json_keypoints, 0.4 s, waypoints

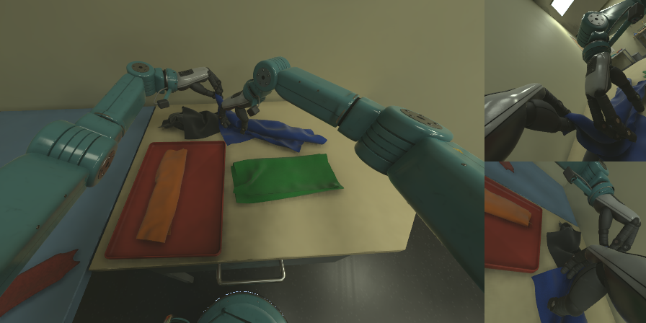R 653 27 846, -1 0 -100, 54 84 0, 50, tips 15 14 124, 21 79 126, 4 79 125. L 735 80 911, 19 -59 -78, -37 70 -62, 0, tips 13 -43 125, 22 -49 125, 5 -51 127. Base. Head 0 52. Camera 195 0 1238, 62 0 -78, 0 -100 0
{"right": {"points": [654.2, 26.9, 965.8, 634.4, -2.5, 845.9, 672.0, 56.5, 845.7], "thumb": [15.3, 14.4, 124.1], "index": [21.4, 79.3, 125.8], "middle": [4.2, 79.4, 125.1]}, "left": {"points": [711.7, 150.5, 1005.4, 731.1, 86.6, 905.2, 738.5, 72.7, 917.5], "thumb": [13.4, -43.1, 125.3], "index": [22.4, -49.1, 125.3], "middle": [5.4, -50.7, 127.3]}, "base": [0.0, 0.0, 0.000], "head": [0.000, 0.900]}

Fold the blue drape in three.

{"right": {"points": [657.5, 29.9, 949.7, 637.6, 1.5, 829.6, 676.6, 59.4, 829.7], "thumb": [15.4, 14.4, 124.1], "index": [21.4, 79.0, 125.5], "middle": [4.3, 79.0, 125.1]}, "left": {"points": [708.9, 151.4, 995.9, 728.4, 88.4, 895.2, 735.8, 74.4, 907.4], "thumb": [18.5, -72.9, 111.8], "index": [18.7, -31.6, 116.8], "middle": [5.3, -37.1, 119.7]}, "base": [0.2, 0.3, 0.000], "head": [0.001, 0.886]}
